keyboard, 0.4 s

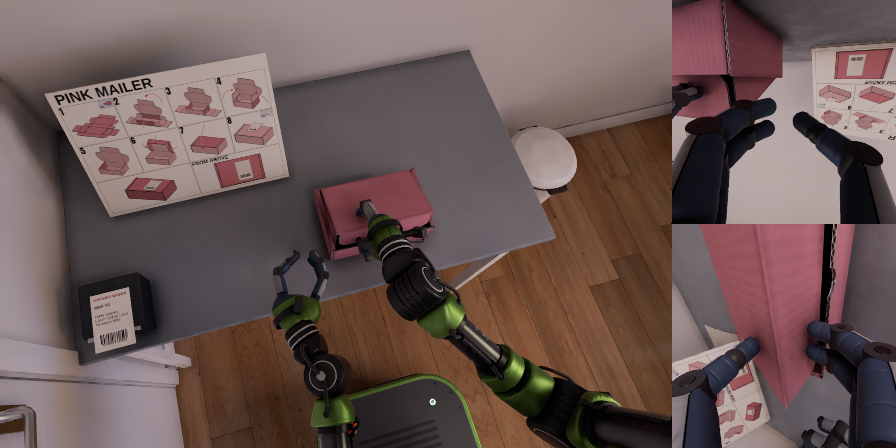R 101 896 329, -24 84 49, 21 54 -82, 42, tips 0 -31 145, 12 29 146, -12 27 146. L -21 895 257, 9 24 97, -99 -8 11, 15, tips 0 17 145, 12 -15 146, -12 -15 147. Base. Camera 1770, 5 94 35, 100 -5 0

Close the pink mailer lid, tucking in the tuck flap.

R> d3 f4 s11 k11 l3 z9 thumb 0 -7 0 index 0 7 0 middle 0 6 0
